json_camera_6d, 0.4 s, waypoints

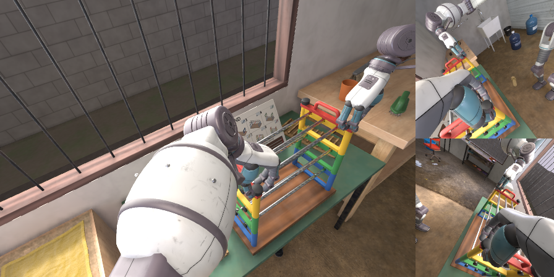R 489 -51 711, 21 69 69, -87 46 -20, 20, tips 12 41 151, 34 76 153, 9 87 154. L 132 130 585, 5 76 65, -90 31 -29, 20, tips 33 -36 153, 33 -80 155, 8 -73 152. Base. Camera 918, -13 -73 -67
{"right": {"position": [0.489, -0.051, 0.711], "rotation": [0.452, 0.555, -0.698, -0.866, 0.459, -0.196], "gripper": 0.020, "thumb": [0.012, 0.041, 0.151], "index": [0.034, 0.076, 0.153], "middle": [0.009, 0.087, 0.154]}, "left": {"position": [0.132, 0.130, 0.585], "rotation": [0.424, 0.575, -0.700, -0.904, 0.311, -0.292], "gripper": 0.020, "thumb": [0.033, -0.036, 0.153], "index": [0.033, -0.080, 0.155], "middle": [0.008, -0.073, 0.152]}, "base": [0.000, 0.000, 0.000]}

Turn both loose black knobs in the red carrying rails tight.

{"right": {"position": [0.487, -0.051, 0.714], "rotation": [0.438, 0.563, -0.701, -0.874, 0.448, -0.188], "gripper": 0.025, "thumb": [0.018, 0.038, 0.152], "index": [0.034, 0.081, 0.154], "middle": [0.009, 0.088, 0.153]}, "left": {"position": [0.131, 0.130, 0.585], "rotation": [0.412, 0.580, -0.703, -0.910, 0.302, -0.284], "gripper": 0.027, "thumb": [0.024, -0.032, 0.152], "index": [0.034, -0.080, 0.155], "middle": [0.009, -0.078, 0.152]}, "base": [0.000, 0.000, 0.000]}
